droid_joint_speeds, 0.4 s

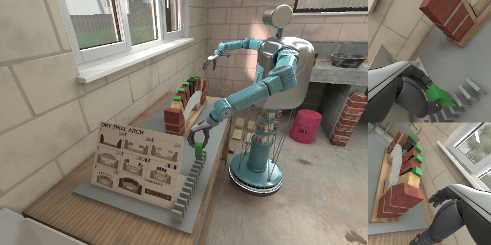R joints 83 81 -81 119 83 -39 -2, 475 -300 294, 22 6 -97, 75 62 21, 88, tips 15 -5 125, 21 99 126, 4 98 125. L joints 94 75 -116 62 116 -31 -39, 490 625 164, -1 19 -98, -98 18 4, 31, tips 15 -24 124, 21 -70 126, 4 -71 125. Torso joints 365. Base. Camera 446 1346 709, 14 -85 -50, -99 -15 -2

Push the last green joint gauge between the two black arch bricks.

[0.00, 0.00, 0.00, 0.00, 0.00, -0.01, 0.00, 0.08, 0.000, 0.000, 0.000, 0.000, 0.000, 0.000, 0.000, 0.000, 0.000, 0.85, 0.28, -0.22, 0.91, -1.05, -0.47, 1.13, 0.83, -0.002, 0.000, 0.000, 0.001, 0.000, 0.000, 0.000, 0.001, 0.002, -0.002, 0.000, 0.000, 0.000]
